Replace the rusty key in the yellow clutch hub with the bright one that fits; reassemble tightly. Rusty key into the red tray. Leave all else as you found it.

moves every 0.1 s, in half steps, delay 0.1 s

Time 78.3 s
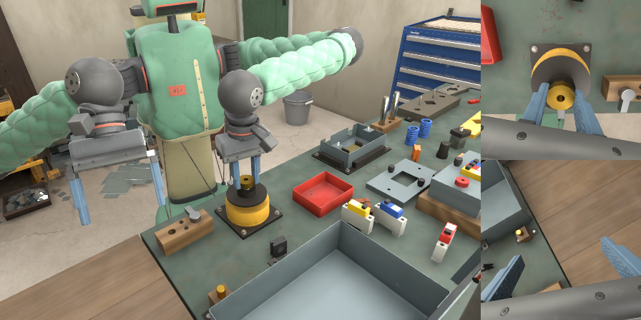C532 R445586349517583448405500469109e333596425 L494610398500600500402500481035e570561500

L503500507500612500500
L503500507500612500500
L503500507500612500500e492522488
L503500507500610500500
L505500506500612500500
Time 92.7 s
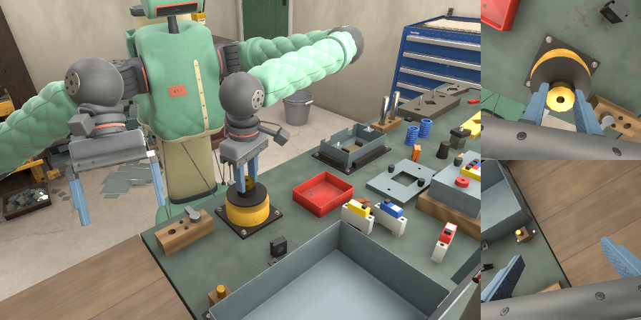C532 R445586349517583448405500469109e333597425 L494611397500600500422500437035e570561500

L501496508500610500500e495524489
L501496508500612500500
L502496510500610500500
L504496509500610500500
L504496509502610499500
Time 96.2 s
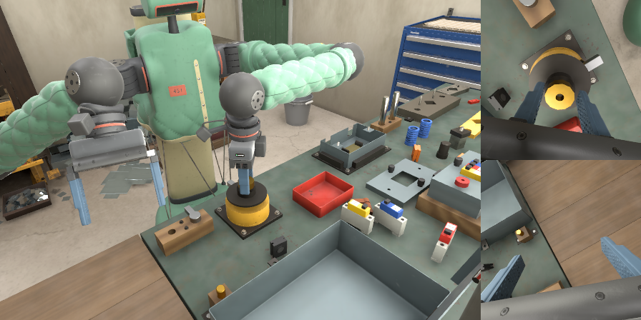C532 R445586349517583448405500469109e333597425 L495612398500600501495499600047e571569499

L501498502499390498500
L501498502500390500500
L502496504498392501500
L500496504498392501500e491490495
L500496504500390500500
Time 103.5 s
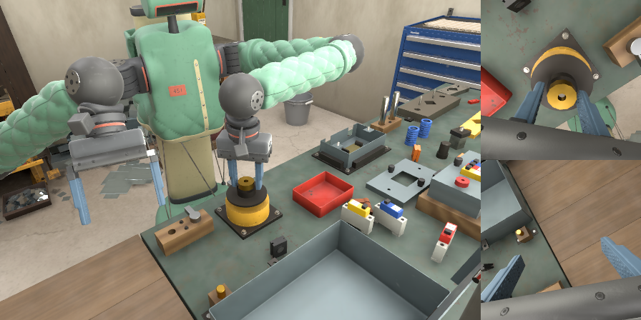C532 R445586349517583448405500469109e333597425 L494612398500600500400500508047e571564500

L500496504500390500500
L500496504500388500500e489486494
L502496504500392500500
L501496502500408500500
L501498502500426500500
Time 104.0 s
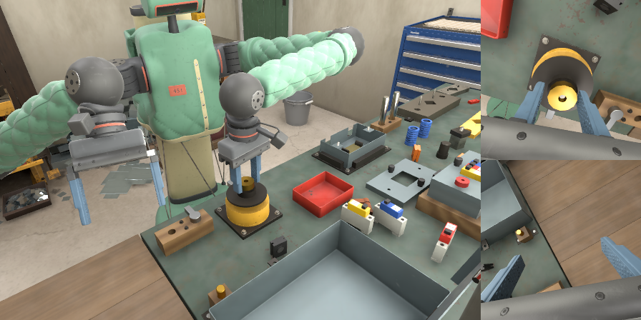C532 R445586349517583448405500469109e333596425 L494612398500600500441500419047e570559500

L501496502500460500500
L502496504500486500500
hold
L502498504500500500460
L501498502500500500460
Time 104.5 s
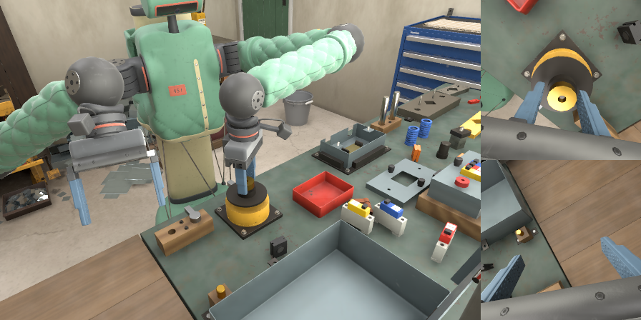C532 R445586349517583448405500469109e333596425 L494612398500600500464500407047e570558501

L501498502500500500460
L501496502500500500460
L502496505
hold
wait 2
L502496505500528500500
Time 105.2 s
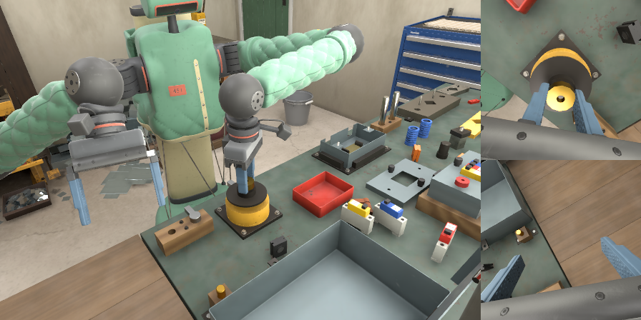C532 R445586349517583448405500469109e333596425 L494612398500600500464500407035e570558500

L502496505500560500500
L502496505500582500500
L502496505500596500500
L502496505500602500500
L502496505500602500500
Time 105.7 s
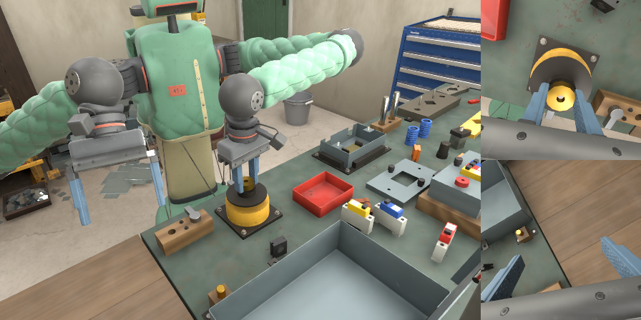C532 R445586349517583448405500469109e333596425 L494612398500600500414500449035e570563500

L503496507500602500500e493520490
L503496507500602500500
L503496507500604500500
L503496507500604500500
L503496507500604500500
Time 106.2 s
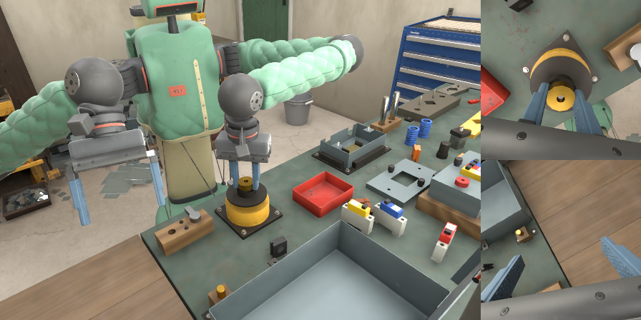C532 R445586349517583448405500469109e333596425 L494612398500600500409500542035e571566499

L505496506500604500500
L505496506500602500500
L505496506500602500500
L505496506500604500500e494518492
L505496506500604500500e491514489
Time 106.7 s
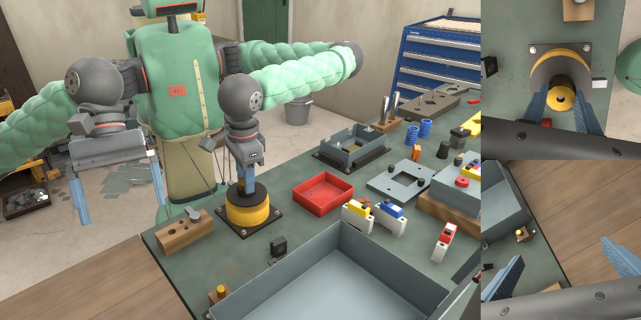C532 R445586349517583448405500469109e333596425 L494612398500600500484500599035e571570498

L504496505500604500500
L504496505500606500500
L504496505500604500500
L504496505500600500500
L504496505500586500500
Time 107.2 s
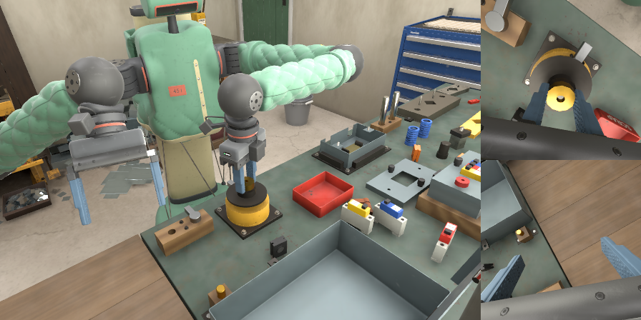C532 R445586349517583448405500468109e333596425 L494612398500600500572500570035e571573498

L504496505500568500500
L504496505500550500500
L504496505500538500500
L504496505500524500500
hold
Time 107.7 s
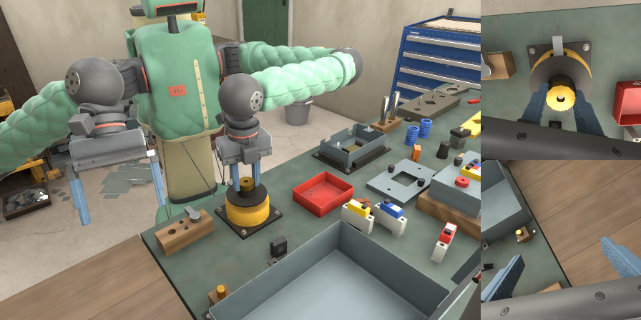C532 R445586349517583448405500469109e333596425 L494612398500600500596500529036e571574498

hold
L504496505500506500524
hold
hold
hold
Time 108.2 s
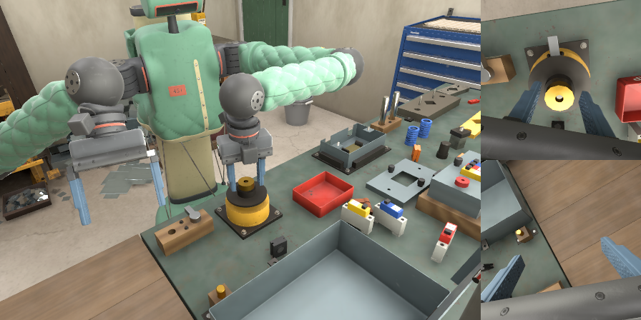C532 R445586349517583448405500468109e333596425 L495612398500600500597500526060e572574498

hold
L498486501
L501472502500500500540
L501450506496500500540
L500436511488500499529
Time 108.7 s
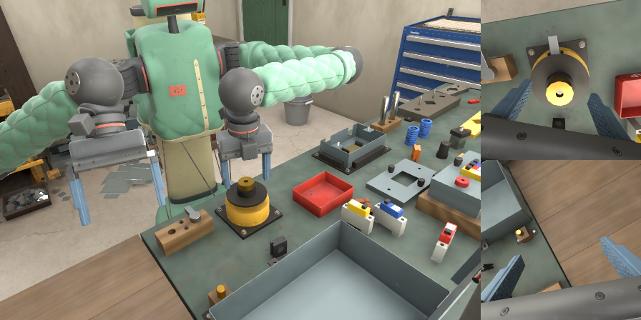C532 R445586349517583448405500469109e333597425 L494607398500600499597501525100e571572498

L501436517478500499500
L501448522470500501500e531484530
L502456523465500500500
L500458524467500500500
L499462522469500499500
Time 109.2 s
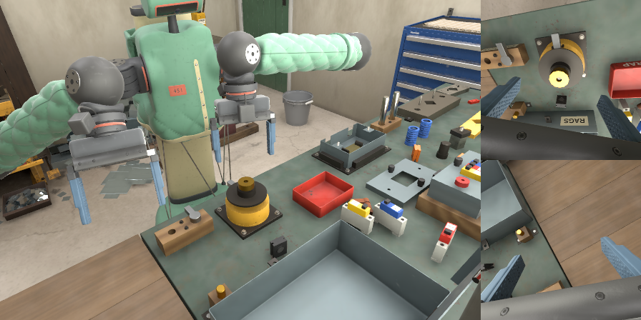C532 R445586349517583448405500469109e333597425 L494593404501596472597506524110e580565508

L499466518473500499500
L500476515480500500500
L502484510489500500500
L501490506494500501500
hold
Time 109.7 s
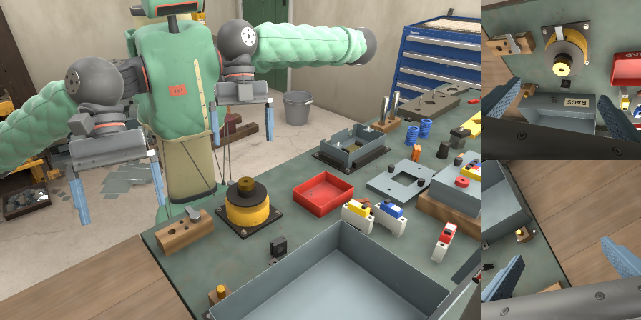C532 R445586349517583448405500469109e333597425 L494588406501590456597510523110e585564513

L501498502500500500500
hold
hold
L502496504
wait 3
L499496503e494492496
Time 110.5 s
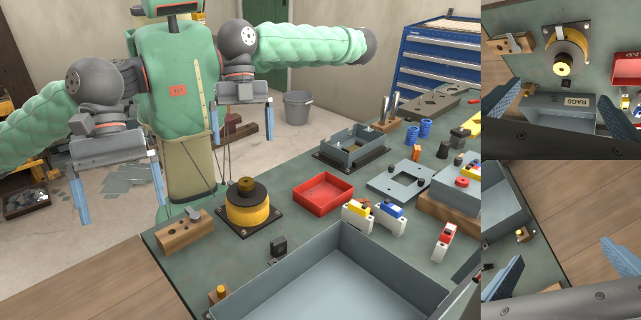C532 R445586349517583448405500469109e333597425 L494588406502590457597510523110e585564513

Le494466505
Le494452511
Le492450512
Le490450511
Le487450510
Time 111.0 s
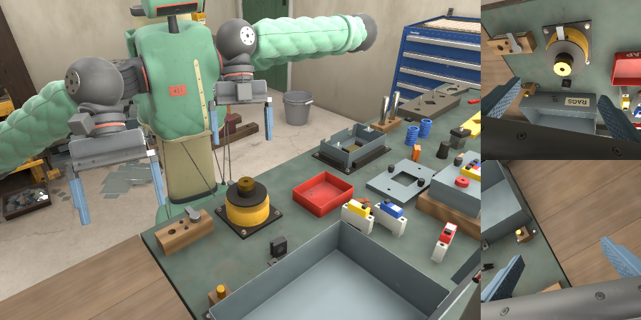C532 R445586349517583448405500469109e333597425 L494588406502590456597509523110e584550517

Le484450509
L502496504e482450508
Le482454508
Le486470502
hold
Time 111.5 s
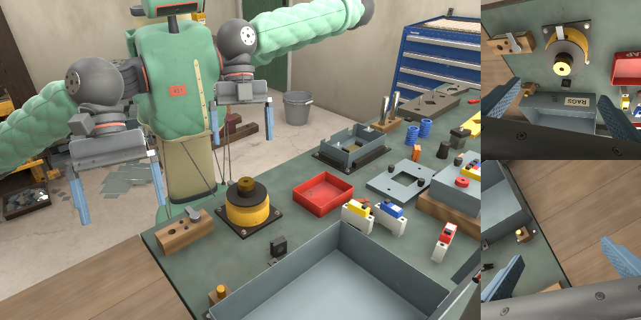C532 R445586349517583448405500469109e333597425 L494587406502590456597509523110e580535522

hold
hold
hold
hold
L510498502500490504460
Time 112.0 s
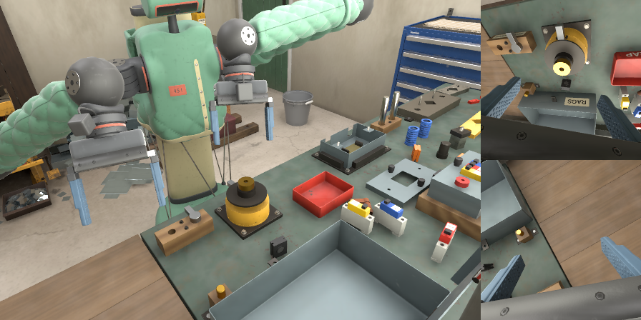C532 R445586349517583448405500468109e333597425 L494588406502590457597510523110e580535522

L524500500500478511460
L544506496503458521460
L561510494502440530460
L574514493502428534460e523524512
L579516491503422536500e522522514
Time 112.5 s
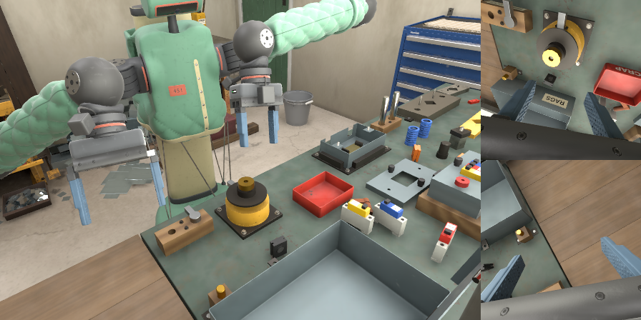C532 R445586349517583448405500468109e333597425 L507590405501591459573528563051e586538527

L577514492503420536500e520524511
L577518492503418536500e522530510
L579520491503418536500e521530508
L581522490503416536500e519528507
L579522491502418534500e516526506
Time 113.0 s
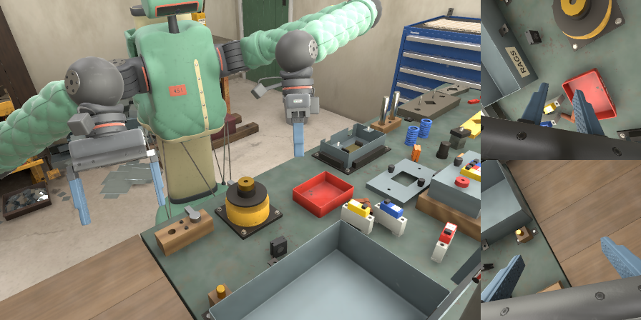C532 R445586349517583448405500469109e333597425 L529596401500593462496538592036e592543533

L580524493504418533500e514528502
L582526492505416535500e513530501
L579526491504418533500e510526498
L579528491503416531500e507524497
L577528492503416531500e506526493
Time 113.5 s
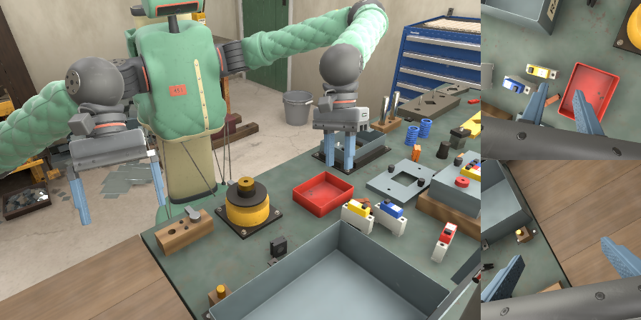C532 R445586349517583448405500469109e333597425 L551604398499594465422521559036e597548536

L575530491504420529500e505528491
L567528492505430526500e501522487
L547518497504450518500e499518487
L528508498500470511500
L513502501500486504500
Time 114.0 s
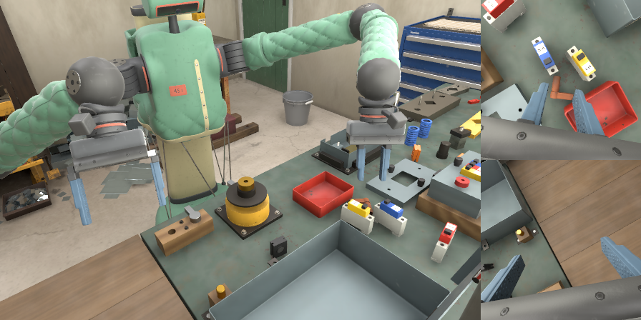C532 R445586349517583448405500469109e333597425 L566611396498595468400500508036e599552538

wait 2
L499496503500500500500
hold
L499502503
L498512501
L500524500
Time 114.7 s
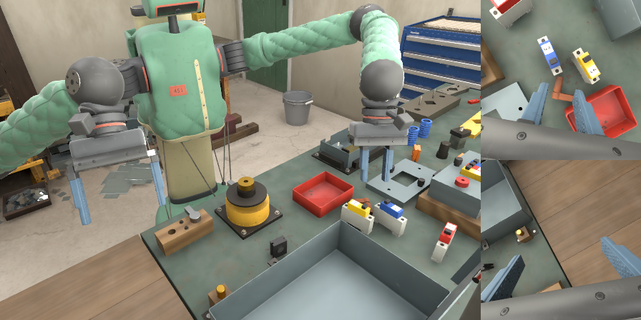C532 R445586349517583448405500469109e333597425 L566612396498595468400500506036e599553538

L500538500
L500546500
L498548501
L498544501
L500544500500498500500
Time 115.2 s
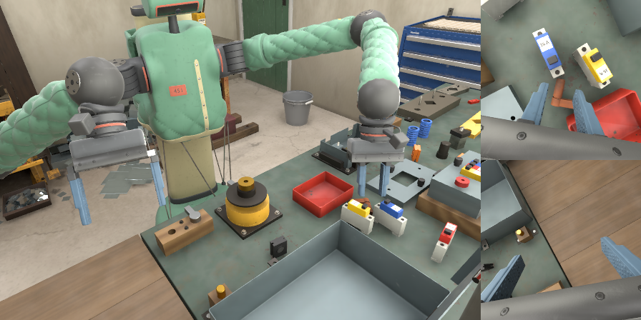C532 R445586349517583448405500469109e333597425 L566624396498595468400500506036e600558536

L501540502e493520479
L498528501e493518479
L499516503e494518483
hold
L501498502
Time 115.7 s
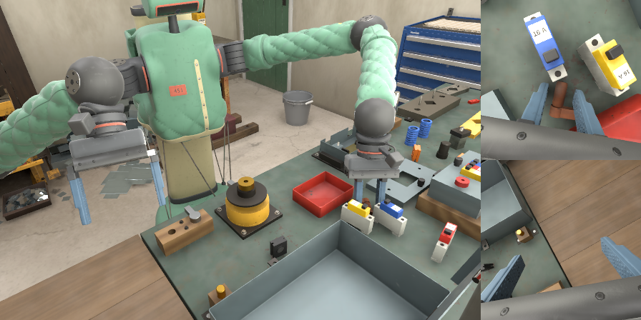C532 R445586349517583448405500469109e333597425 L566633395498595468400500505036e600560535

L501496502500500500464
hold
hold
hold
hold
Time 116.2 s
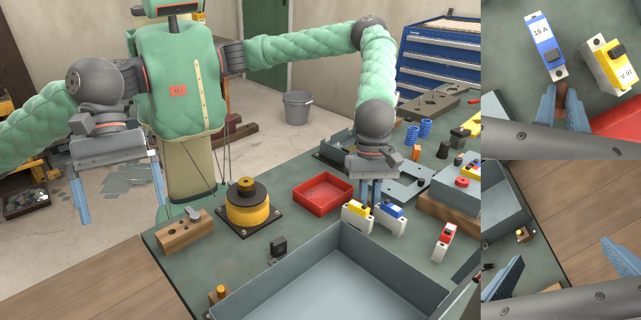C532 R445586349517583448405500469109e333597425 L566632395498595468400500505015e600560535

hold
hold
L499498503
L498498501
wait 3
L500492504
L500482504
L501464506
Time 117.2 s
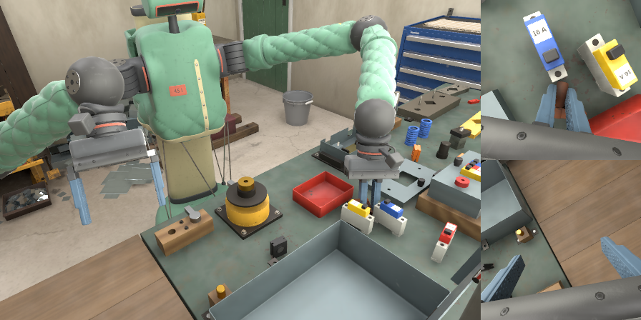C532 R445586349517583448405500469109e333597425 L566632395498595468400500505015e600560535

L500450509
L500440511
L501442513
L500458511
L501474506
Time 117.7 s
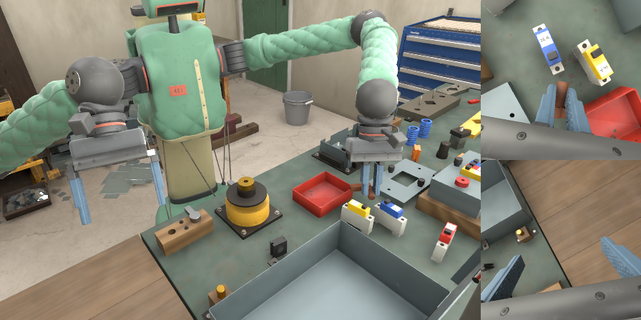C532 R445586349517583448405500469109e332597425 L566619397498595468400500505015e600555538

L501486502
hold
L499496503
hold
L500496504
L494496507500496500500
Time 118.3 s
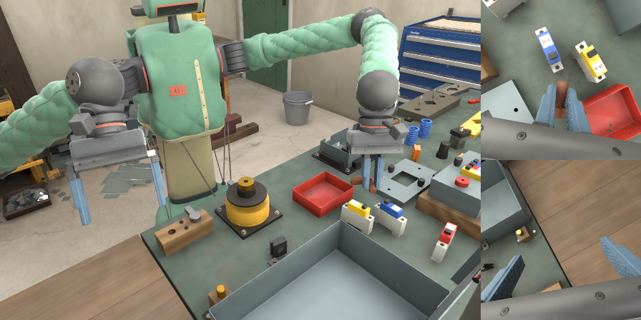C532 R445586349517583448405500469109e333597425 L566617398498595468400500505015e600555538

L487496510500492500500
L474496516500484500500e490492487
L462496524500476500500e486480489
L453494528500470500500
L448496530500468500500
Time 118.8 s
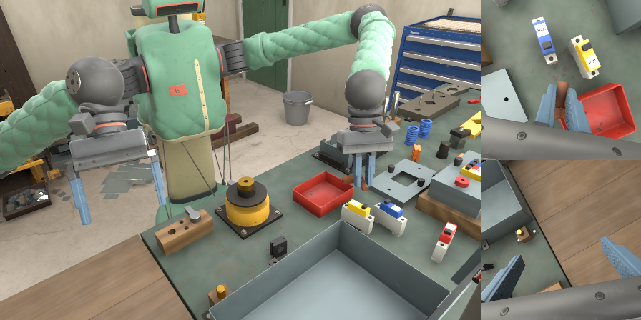C532 R445586349517583448405500469109e332597425 L559617401503595468400500490015e599549539

L447498533500466500500
L449502532500466500500
L459528525500474500500
L474552516500484500500
L491556509
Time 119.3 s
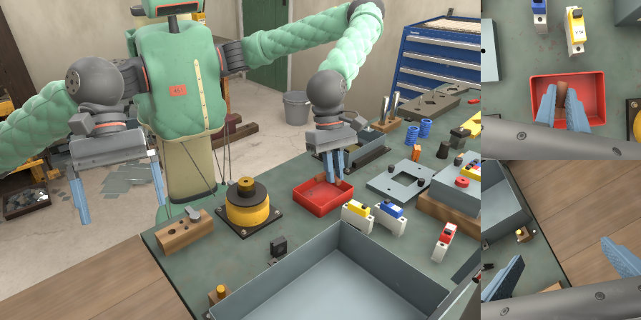C532 R445586349518583448405500469109e333597425 L546622408512595470407500463015e596546536

L498544505501498502500e497524479
L500530504e495518480
L499516503
L499506503
hold
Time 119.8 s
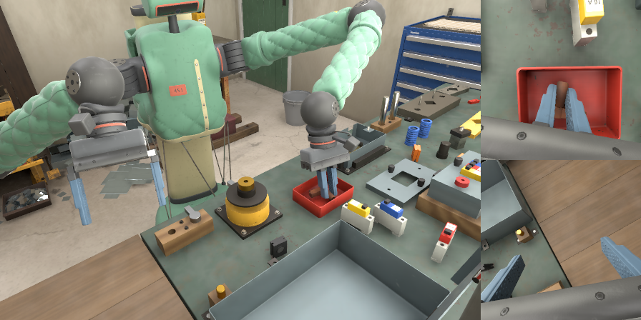C532 R445586349517583448405500469109e332597425 L546631409512595470408499461015e596549535

L502502504
hold
L502502504500500500517
hold
L501502502
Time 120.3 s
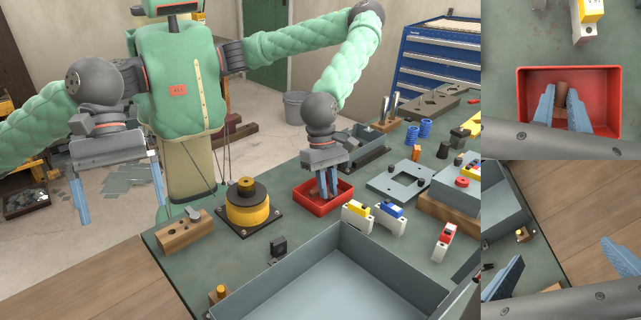C532 R445586349517583448405500469109e333597425 L546632409512595470408499462032e596549535

hold
L501496502
L502486504
L502470504
L500444504
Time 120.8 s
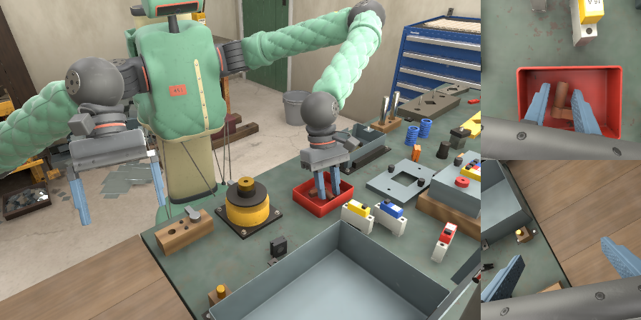C532 R445586349517583448405500469109e333597425 L546629409512595470408499462032e596548536

L499422507497500499540
L495412522491500495540e498468521
L490408537484500494540e505462540
L488416547480500494540e511468548
L488430547478500495535
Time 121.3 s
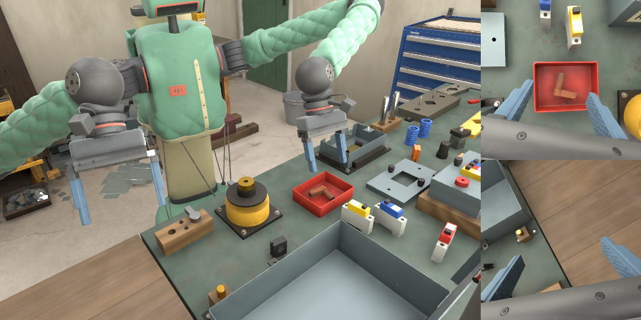C532 R445586349518583448405500468109e333597425 L544607416516590460408499462096e598538547

L491450535483500497500
L495470522492500497500
L498486510497500499500
hold
L499498503
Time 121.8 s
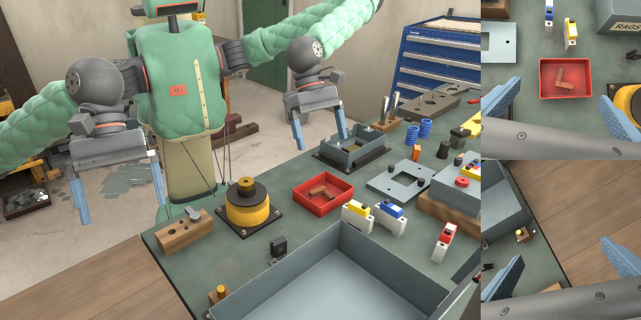C532 R445586349517583448405500469109e333597425 L542600420518586453408498462110e600536553

hold
hold
hold
hold
hold
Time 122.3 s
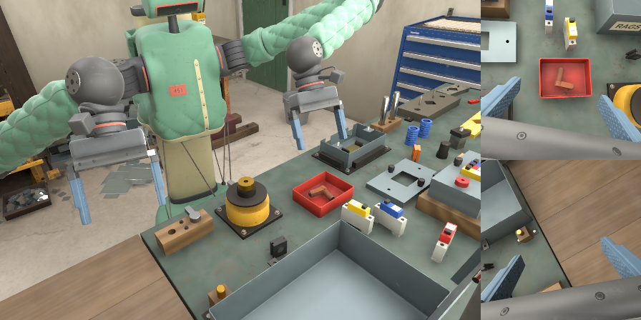C532 R445586349517583448405500469109e333597425 L542600421517586453408498462110e600536553

hold
hold
hold
hold
hold
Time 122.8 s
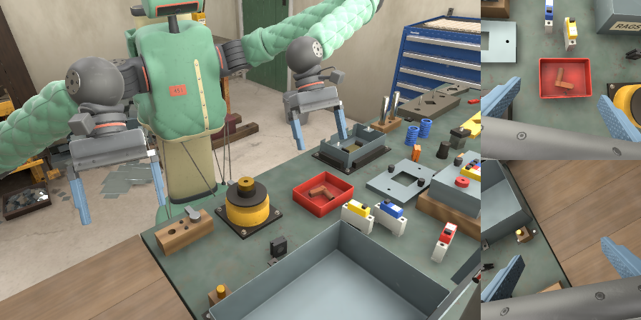C532 R445586349517583448405500469109e333597425 L542600421517587453408498462110e600536553

done
